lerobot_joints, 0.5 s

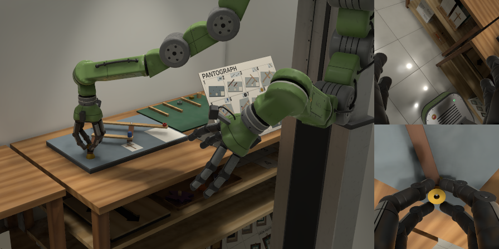R joints 40 20 25 34 29 -95 -142, 462 -517 71, 0 0 -100, -65 76 0, 5, tips 19 -9 147, 18 11 147, -18 12 147, -18 -11 147. L joints 22 -19 55 81 85 -124 99, 523 192 311, 41 -55 -73, -52 -80 31, 126, tips 18 74 147, 18 -74 147, -18 -74 147, -18 74 147. Torso joints 829. Base. Camera 1132 989 809, -54 -75 -38, -82 57 2
{"right_j1.pos": 40.1, "right_j2.pos": 20.2, "right_j3.pos": 25.3, "right_j4.pos": 33.9, "right_j5.pos": 28.8, "right_j6.pos": -94.9, "right_j7.pos": -142.2, "right_grip.pos": 4, "right_thumb_x.pos": 18.6, "right_thumb_y.pos": -9.3, "right_thumb_z.pos": 147.0, "right_index_x.pos": 18.4, "right_index_y.pos": 11.5, "right_index_z.pos": 146.8, "right_middle_x.pos": -18.4, "right_middle_y.pos": 11.6, "right_middle_z.pos": 146.7, "right_ring_x.pos": -18.4, "right_ring_y.pos": -11.4, "right_ring_z.pos": 146.7, "left_j1.pos": 21.5, "left_j2.pos": -18.6, "left_j3.pos": 54.7, "left_j4.pos": 80.6, "left_j5.pos": 85.1, "left_j6.pos": -123.7, "left_j7.pos": 99.0, "left_grip.pos": 100, "left_thumb_x.pos": 18.4, "left_thumb_y.pos": 74.0, "left_thumb_z.pos": 146.6, "left_index_x.pos": 18.4, "left_index_y.pos": -74.1, "left_index_z.pos": 146.5, "left_middle_x.pos": -18.4, "left_middle_y.pos": -74.1, "left_middle_z.pos": 146.5, "left_ring_x.pos": -18.4, "left_ring_y.pos": 74.1, "left_ring_z.pos": 146.5, "t1.pos": 829.0, "forward.pos": 0.0, "left.pos": 0.0, "turn_left.pos": 0.0}

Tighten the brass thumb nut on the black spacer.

{"right_j1.pos": 40.1, "right_j2.pos": 19.9, "right_j3.pos": 26.7, "right_j4.pos": 32.2, "right_j5.pos": 28.5, "right_j6.pos": -94.4, "right_j7.pos": -124.7, "right_grip.pos": 0, "right_thumb_x.pos": 18.6, "right_thumb_y.pos": 5.5, "right_thumb_z.pos": 142.1, "right_index_x.pos": 18.4, "right_index_y.pos": -7.1, "right_index_z.pos": 139.9, "right_middle_x.pos": -18.4, "right_middle_y.pos": -5.7, "right_middle_z.pos": 139.9, "right_ring_x.pos": -18.4, "right_ring_y.pos": 6.4, "right_ring_z.pos": 140.0, "left_j1.pos": 21.5, "left_j2.pos": -18.7, "left_j3.pos": 54.7, "left_j4.pos": 80.6, "left_j5.pos": 85.1, "left_j6.pos": -123.7, "left_j7.pos": 99.0, "left_grip.pos": 100, "left_thumb_x.pos": 18.4, "left_thumb_y.pos": 74.0, "left_thumb_z.pos": 146.6, "left_index_x.pos": 18.4, "left_index_y.pos": -74.1, "left_index_z.pos": 146.5, "left_middle_x.pos": -18.4, "left_middle_y.pos": -74.1, "left_middle_z.pos": 146.5, "left_ring_x.pos": -18.4, "left_ring_y.pos": 74.1, "left_ring_z.pos": 146.5, "t1.pos": 829.0, "forward.pos": 0.0, "left.pos": 0.0, "turn_left.pos": 0.0}
